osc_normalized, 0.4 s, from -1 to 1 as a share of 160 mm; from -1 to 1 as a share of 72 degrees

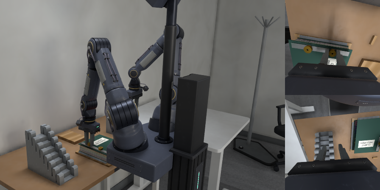R 307 -201 211, 0 0 -100, -2 100 0, 40. L 372 99 79, 0 0 -100, 99 11 0, 24. Base. Camera -647 1079 746, 55 -79 -27, -81 -58 4

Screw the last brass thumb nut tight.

[0.000, 0.000, 0.000, 0.000, 0.000, 0.000, 0.27, 0.005, 0.001, 0.000, 0.001, 0.000, -0.655, 0.99, 0.000, 0.000, 0.000]
